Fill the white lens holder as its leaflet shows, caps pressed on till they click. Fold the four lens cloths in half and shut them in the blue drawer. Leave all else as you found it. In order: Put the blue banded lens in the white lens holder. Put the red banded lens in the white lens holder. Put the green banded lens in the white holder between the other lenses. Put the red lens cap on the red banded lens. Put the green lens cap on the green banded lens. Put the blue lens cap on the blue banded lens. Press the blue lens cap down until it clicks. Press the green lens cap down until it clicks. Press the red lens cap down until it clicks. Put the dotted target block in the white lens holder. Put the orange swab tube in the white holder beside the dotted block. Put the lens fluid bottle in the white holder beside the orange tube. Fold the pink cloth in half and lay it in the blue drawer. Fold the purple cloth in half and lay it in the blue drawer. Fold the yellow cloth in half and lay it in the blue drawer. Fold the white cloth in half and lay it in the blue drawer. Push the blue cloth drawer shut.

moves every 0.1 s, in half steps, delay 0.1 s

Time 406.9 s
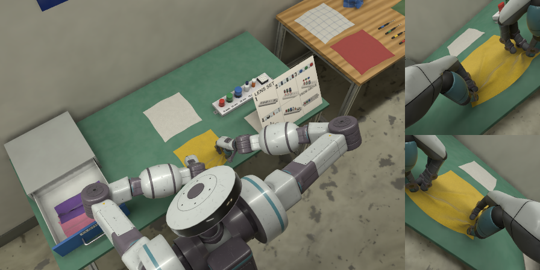C558 R510929488500600500434500575011t521543655i529587655m506561655e630823450 L471930463500600500539500408001t521460655i530439654m506439655e376854396

Rt501511498 Lt501486498
Rt501510497i500497500m500498499
R499508506t501514496i500494499m500496498 L497508505t501488497i500504499m500502499
R499506506t501513496 Lt501484495i500507497m500503498
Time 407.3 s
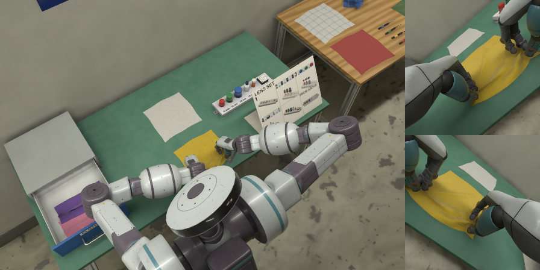C558 R510929488500600500434500575006t521547655i529585655m506562655e630823450 L471930463500600500539500408000t521456656i530437655m506439655e376854396

hold
R500506503
hold
R500508503
hold
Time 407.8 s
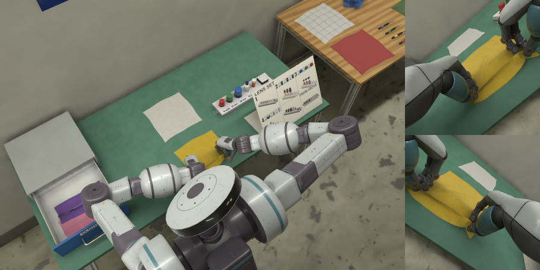C558 R510929489500600500434500575001t523551654i529581654m505562655e630823450 L471930463500600500539500408000t521455655i531437655m506441654e376854396

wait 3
L497508503
hold
hold
R501506502
hold
hold
Rt500513495i500497499m501495497 Lt501482495i499510497m501502499
Rt500519493i500493498m501493496 Lt502476492i498514495m501504498
Rm501492496 L497506503
Lt502475491i498514494
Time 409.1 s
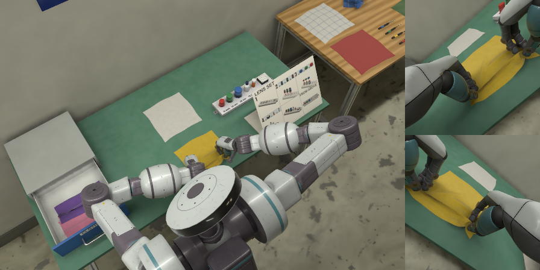C558 R510929489500600500434500575000t524553653i529580653m505563655e630823450 L471930463500600500539500408000t521454655i531437655m506441654e376854396

Rt499515494 L498506501m500504498
hold
hold
Li500515494
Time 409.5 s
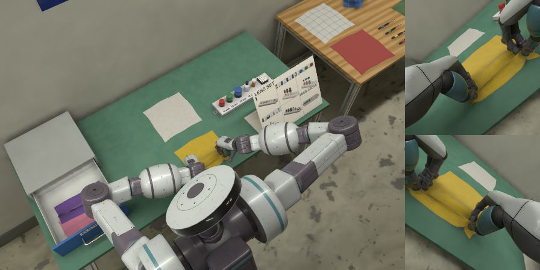C558 R510929489500600500434500575000t524557652i529578653m505562655e630823450 L471930464500600500540500408000t520454655i529437655m506441654e376854396

L498504501
R501502502 L498500501
R501496502 L498496501
R498486501 L500486503
R497474503i500495499 L500476503
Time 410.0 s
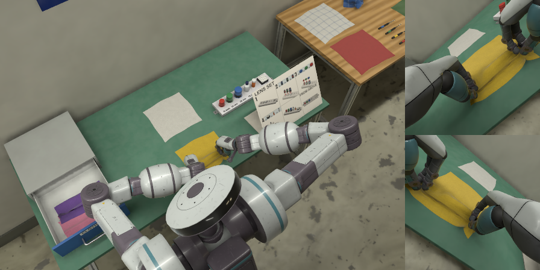C558 R510928489500600500434500575000t524561651i529579653m506556652e630823450 L471929464500600500540500408000t520453654i530437655m506441654e376854396

R497468503 L500468503
R498468501 L498468501e497478505
R498468501 L498468504e495476507
R498468504 L498468504
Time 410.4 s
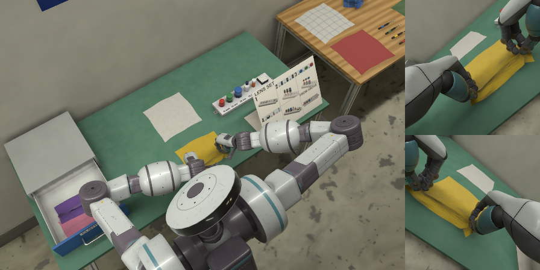C558 R510922489500600500434500575000t523562650i529580653m506555652e632821449 L470923464500600500540501408000t520453654i530437655m506441654e375851397

R497474503 L500476503
R498482501497500500500 L500482503
R500492500 L500490500
hold
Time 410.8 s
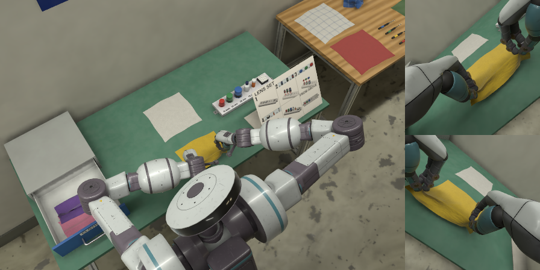C558 R509917490500600499434501575000t523562650i530580653m506555652e633820448 L470918465500600500540500408000t520453654i530437655m506441654e374848398

R500500500
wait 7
R497492503 L500492503
R497482505 L497482505
R493466511502500499500 L493466511e495476504
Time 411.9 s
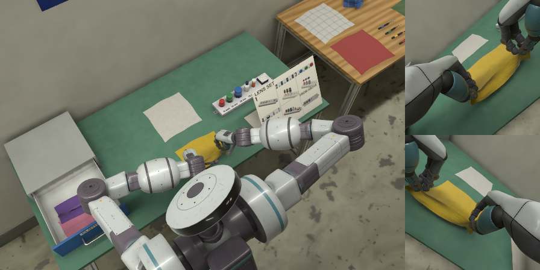C558 R509915490500600499434501575000t523562650i530580653m506555652e633820448 L470917465500600500540500408000t520453654i530437655m506441654e374848398

R490454513 L490454513e493466503
R485440517 L487440516e490460503
R481432518 L484432518e488460502
R480428516500500500500 L481430518e487458500
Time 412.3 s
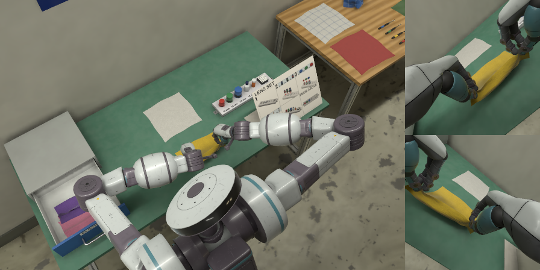C558 R507905493500600500434500575000t523562650i530580653m506555652e633818448 L468906468500600500539501408000t520453654i530437655m506441654e373841398

R478426518 L481428518499500498500e486456499
R477428516 L480428516e486456496
R476430514 L479426515e486456496
R473426514 L472426513e485458491
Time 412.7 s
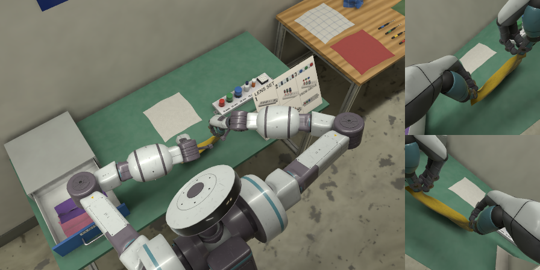C558 R502890496500600500434500575000t523562650i530580653m506555652e631818449 L464891472500600500539500408000t520453654i530437655m506441654e370833398

R470428511 L469430510e482458487
R465428508 L465428508
R464432506 L464430503
R461436503 L462438500
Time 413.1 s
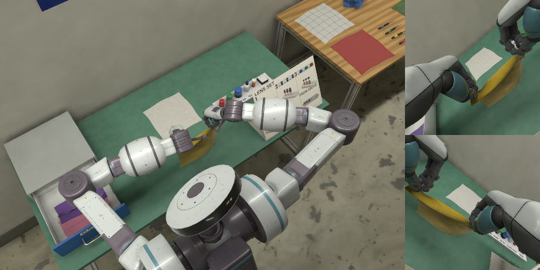C558 R496875498500600500434500575000t523562650i530580653m506555652e628818453 L457876474500600500539500408000t520453654i530437655m506441654e366823395

R462440500 L463440499e477462478
R458446496500498500500 L459446494
R454450491 L454448491498498501500
R447452486e450500543 L447452486
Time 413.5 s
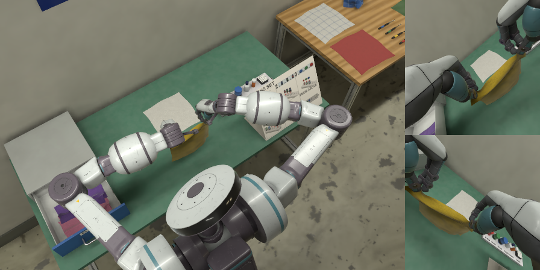C558 R488863498500600500433500575000t523562650i530580653m506555652e621820461 L449864473500600500540500408000t520453654i530437655m506441654e361817390

R441454484 L444456481
R434458479 L437460476
R433464474 L433464474e459482440
R436468475 L436468475e462482441
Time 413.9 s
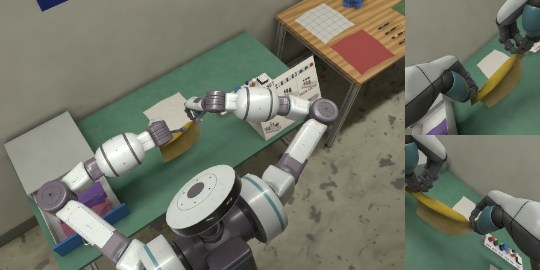C558 R475853494500600500433500575000t523562650i530580653m506555652e609820470 L437855469500600500540500408000t520453654i530437655m506441654e354812381

R443474477 L446474477e467486447
R459484481502498499500 L461482483
R476490489 L476490489
L491496495
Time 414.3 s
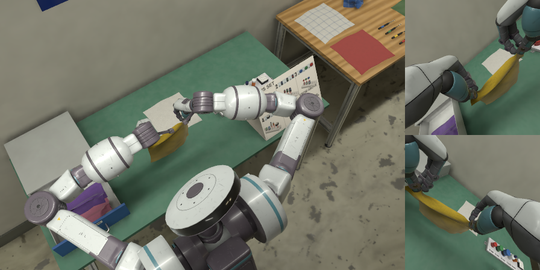C558 R465849490501600500433500574000t523562650i530580653m506555652e596821478 L426850465500600500540500408000t520453654i530437655m506441654e347809370

R497498500 L499500498
hold
hold
hold
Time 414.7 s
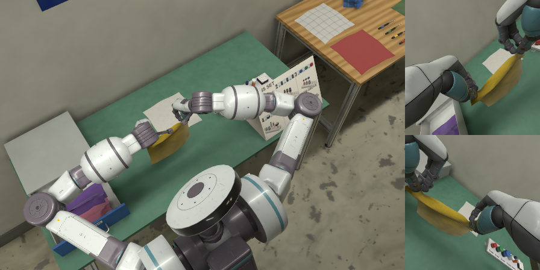C558 R464848489501600500433500574000t523562650i530580653m506555652e594821479 L426850464500600499540500408000t520453654i530437655m506441654e346809368

hold
hold
hold
hold
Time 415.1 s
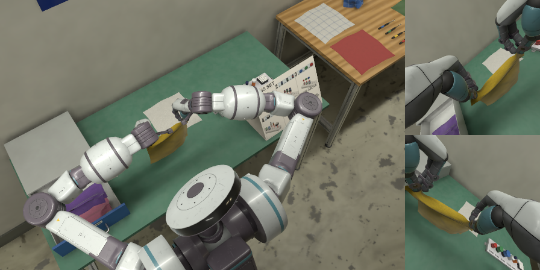C558 R464848489501600500433500574000t523562650i530580653m506555652e594821479 L426850464500600499540499408000t520453654i530437655m506441654e346809369

hold
hold
hold
hold
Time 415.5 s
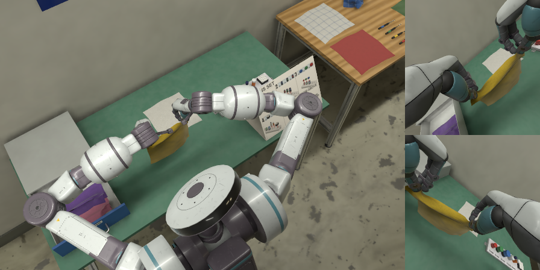C558 R464848489501600500433500574000t523562650i530580653m506555652e594821479 L426850464500600499540499408000t520453654i530437655m506441654e346809369

hold
hold
hold
hold
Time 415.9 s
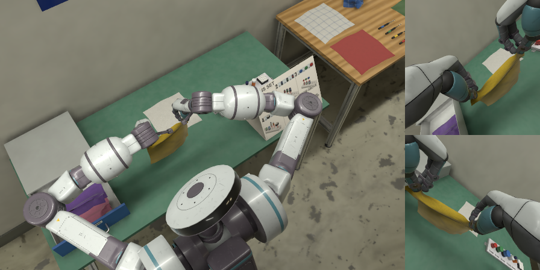C558 R464848489501600500433500574000t523562650i530580654m506555652e594821479 L426850464500600499540500408000t520453654i530437655m506441654e346809369

hold
hold
hold
hold
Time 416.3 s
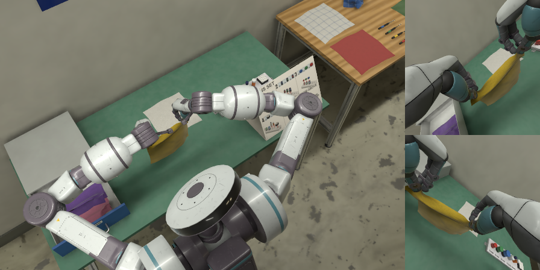C558 R464848489501600500433500574000t523562650i530580654m506555652e594821479 L426850464500600499540500408000t520453654i530437655m506441654e346809369

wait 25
R495500497 L493498498
R487498493 L485498491
R470496485 L472496484
R457494478e454498522 L458496477
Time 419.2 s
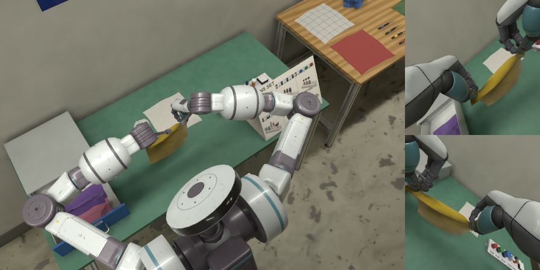C558 R462848489501600500433500574000t523562650i530580654m506555652e593821480 L424849463500600499540500408000t520453654i530437655m506441654e345809367

R445494473e445496527 L446494472502498499500
R439494469501500502500e436498526 L439492469
R438494468e429500527 L438492468
R438492468 L440492467
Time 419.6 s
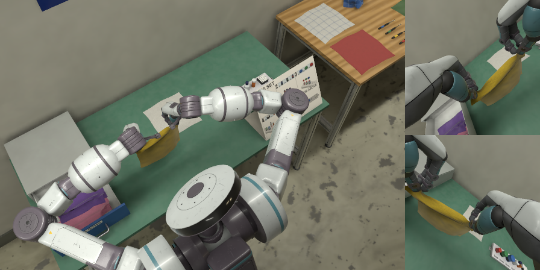C558 R451847483500600501433499574000t523562650i530580654m506555652e581821485 L413848457500600500541500409000t520453654i530437655m506441654e340810356

R438494468 L440496467
R438494468 L438494468e482496430
R440496467 L437494466
R438496465 L438494465500498500500
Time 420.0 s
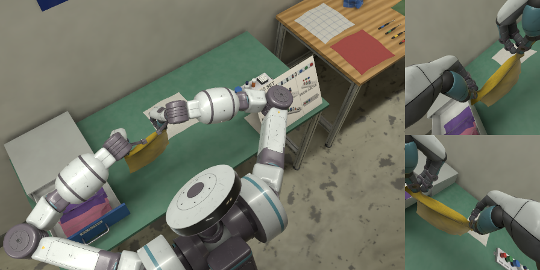C558 R438845476500600501433499574000t523562650i530580654m506555652e565821490 L400847451500600500541500409000t520453654i530437655m506441654e336810342

R438498465498498501500 L440498464
R440496467e427494508 L440496467
R440498467e428490507 L440498467
R440498467 L440500467
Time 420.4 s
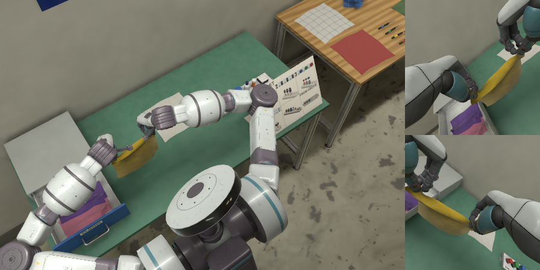C558 R425845469499600500432500574000t523562650i530580654m506555652e550821492 L387846443500600500542500409000t520453654i530437655m506441654e333811327

R438500465 L441498465
R440500464 L440500464e499496432
R441500465 L440500464500498500500
R441498465 L440500464
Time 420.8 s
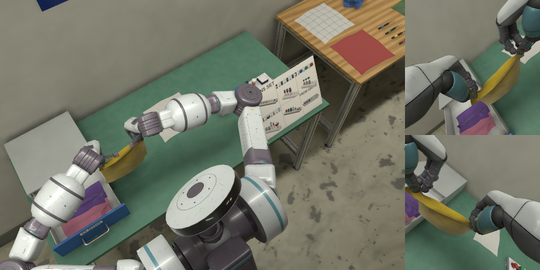C558 R413845462500600500432500574000t523562650i530580654m506555652e534820492 L375846436500600500542500409000t520453654i530437655m506441654e332812313

R440498467e430490493 L440500464
R440500464e430488490 L438500465
R440500464 L440500464
R440502464501498502500 L440500464
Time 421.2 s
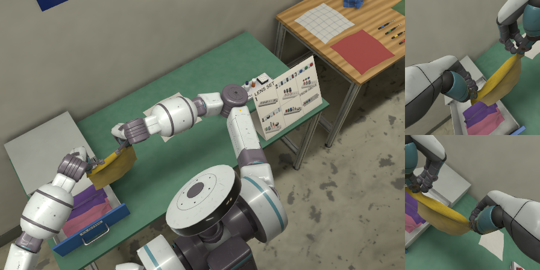C558 R400845454500600500432500574000t523562650i530580654m506555652e519818491 L362846429500600500543500409000t520453654i530437655m506441654e333813299

R440502464 L441500463
R440500464 L441500463
R440498464e431490478 L441500463
R443500464e436488478 L441500463500498500500
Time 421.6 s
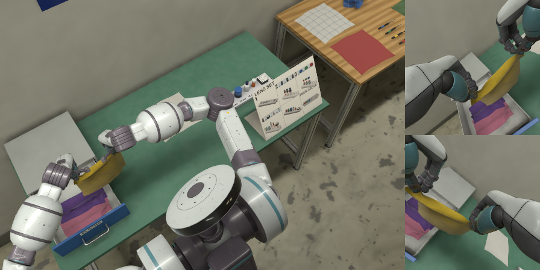C558 R387845447499600500432499573000t523562650i530580654m506555652e504818487 L350846421500600500543500410000t520453654i530437655m506441654e335814288

R441500463e437490476 L441500463
R441500463e439494475 L439500462
R436504459e431496469 L436502459
R431506456e427496464 L429504454
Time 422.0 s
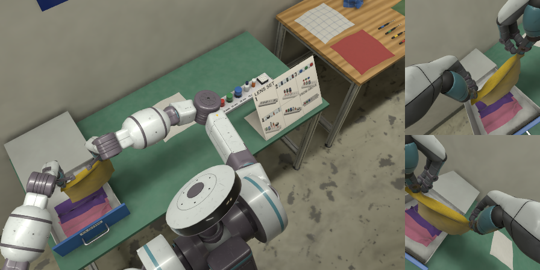C558 R375845439499600500432500573000t523562650i530580654m506555652e490816482 L337846413500600500543500410000t520453654i530437655m506441654e337814277

R427510451e426498459 L427510451
R428512453e430498459 L430512451
R440514458 L440516458
R454518468 L452518467
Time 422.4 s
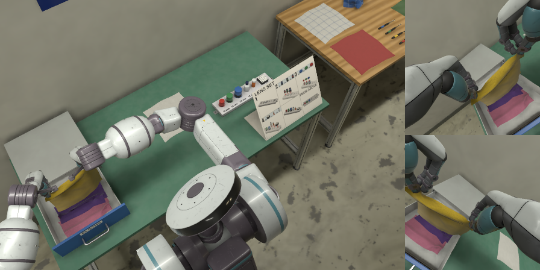C558 R360847429500600500432500573000t523562650i530580654m506555652e475816474 L322848403500600501543500410000t520453654i530437655m506441654e341814267

R472524481 L472524481
R488530492 L488530494
R499546498 L497546500
R501560502e505530503 L500560500
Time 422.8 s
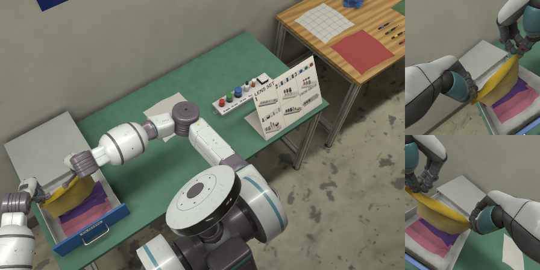C558 R355852425499600500432499573000t523562650i530580654m506555652e469818470 L317854399500600501543501410000t520453654i530437655m506441654e343815263

R501568502e508532504 L500566500
R499564498e506532501 L500564500
R499548498 L500548500
R500532500 L502534499
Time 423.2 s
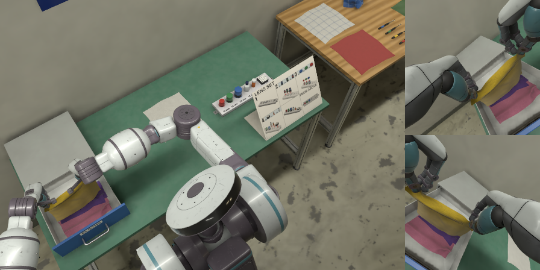C558 R355866425499600500432499573000t523562650i530580654m506555652e470825470 L317867399500600500543500410000t520453654i530437655m506441654e343816262

R501514502 L500514500
hold
hold
hold
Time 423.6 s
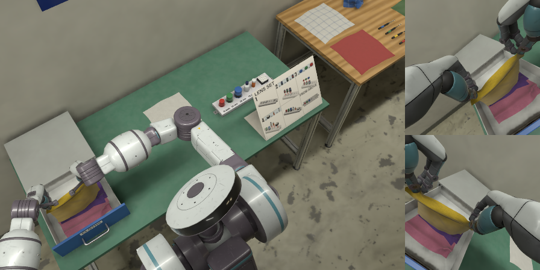C558 R355868425499600500432499573000t523562650i530580654m506555652e470827470 L317870399500600501543500410000t520453654i530437655m506441654e343817262

hold
hold
hold
hold
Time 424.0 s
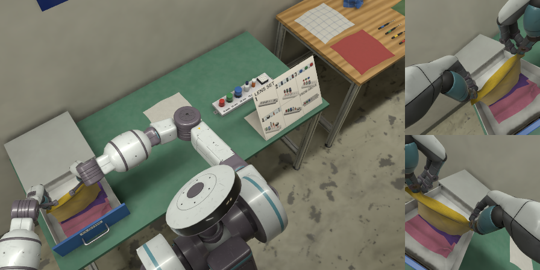C558 R355868425499600500432499573000t523562650i530580654m506555652e470827470 L317870399500600501543500410000t520453654i530437655m506441654e343817262

hold
hold
hold
hold
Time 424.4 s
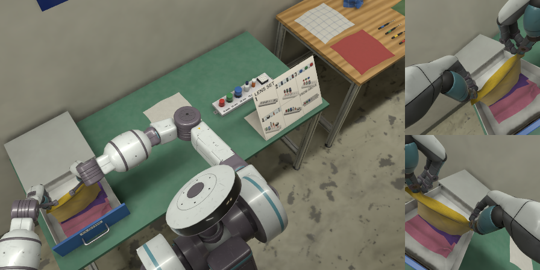C558 R355868425499600500432499573000t523562650i530580654m506555652e470827470 L317870399500600501543500410000t520453654i530437655m506441654e343817262

hold
R502500499 L502500499
R505500493 L503500495500502500500
R508500488 L508500491
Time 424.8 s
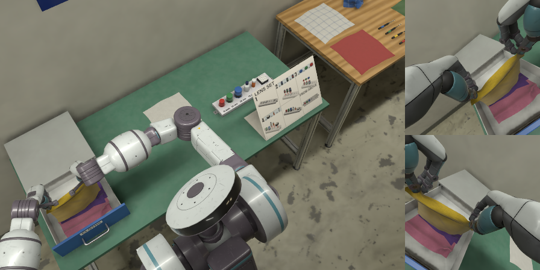C558 R355868425499600500432499573000t523562650i530580654m506555652e470827470 L317870399500600500543500410000t520453654i530437655m506441654e343817262

R515502477499502498500 L515502483500504500500
R520504471500504497500 L520506476500506500500
R520508471500506497500 L516514479499508498500
R517512476500506497500 L510520490499508498500
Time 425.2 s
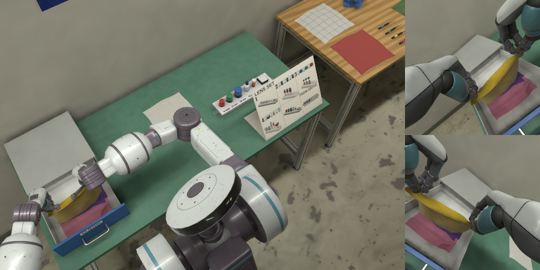C558 R359869421500600500433500574000t523562650i530580654m506555652e470828470 L320871395500600500540500408000t520453654i530437655m506441654e345816258

R508524491e497508497 L503524500
R500532503500502500500e500508500 L493526508
R491526515 L487520518500498500500
R486514521 L483512527
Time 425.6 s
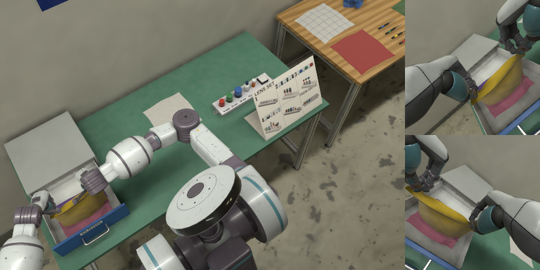C558 R360874419500600500435500576000t523562650i530580654m506555652e469830469 L320876395500600500538500407000t520453654i530437655m506441654e345817258

R481504531500498500500 L478502533
R476504534 L475504536e484500534
R473504540500498500500 L476504537500498500500
R473506540 L476506534
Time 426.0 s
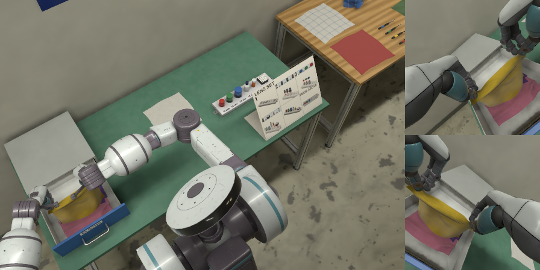C558 R356875425501600500434500575000t523562650i530580654m506555652e470831469 L316877402501600500538500408000t520453654i530437655m506441654e342818264

R475512536 L480514529
R478514530500498500500 L482518525501498502500
R482520525e501504502 L485524523
R485526525501498502500e504506502 L486530521501498502500
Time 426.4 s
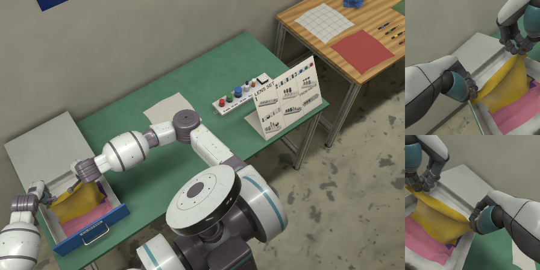C558 R351878432502600500433501575000t523562650i530580654m506555652e469831469 L312880408501600500540500408000t520453654i530437655m506441654e340819271

R485530525e503510500 L486532521
R483530524500498503500 L484528521501498502500
R485532523501498502500 L485530520503498503500
R485530523503498503500 L487530518
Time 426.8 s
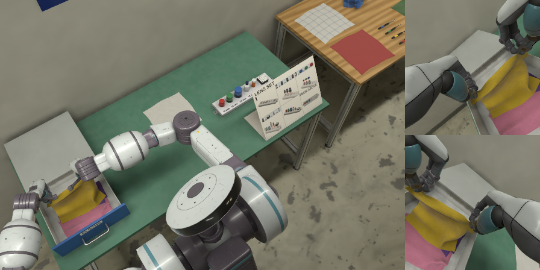C558 R347884437501600500433500574000t523562650i530580654m506555652e470833469 L308886413500600500541500409000t520453654i530437655m506441654e338821276

R485530523504498505500 L488530517504498502500
R486532521505498503500 L487530518505498503500
R486532521505498503500 L488530520505498503500
R485530520 L488532520505498503500
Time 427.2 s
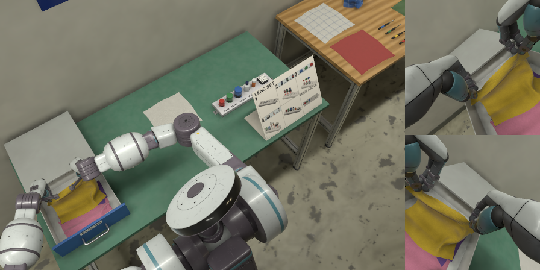C558 R344890442499600503432497573000t523562650i530580654m506555652e470837468 L306892417498600503542504409000t520453654i530437655m506441654e337824279

R486532521504500505500e500510497 L487530518505498503500
R485532520507500505500 L488530517507500505500
R488532520508500507500 L488530517507500505500
R488532517507500505500 L488530517507500505500
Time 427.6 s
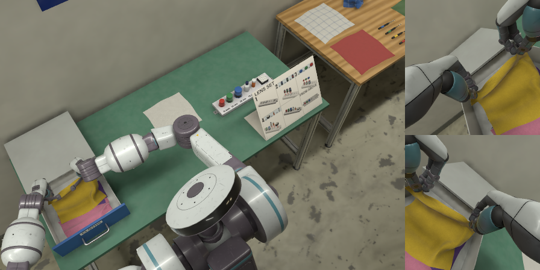C558 R341897447496600506431493572000t523562650i530580654m506555652e470839467 L303899421496600507542508410000t520453654i530437655m506441654e337826282

R489528519507500505500 L488526517507500505500
R489526514505500503500 L491524515
R493520511505500503500 L493516511503500503500e498498507
R495510507 L495508507503500503500e498498504
